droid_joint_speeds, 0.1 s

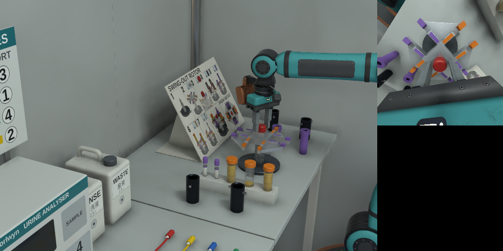R joints -12 -20 114 0 85 34, 448 81 992, 0 0 -100, 38 92 0, 41. Camera -252 1646 1730, 49 -77 -40, -84 -54 1

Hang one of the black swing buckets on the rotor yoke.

[-0.01, 0.00, -0.07, 0.00, 0.06, 0.01, 0.63]
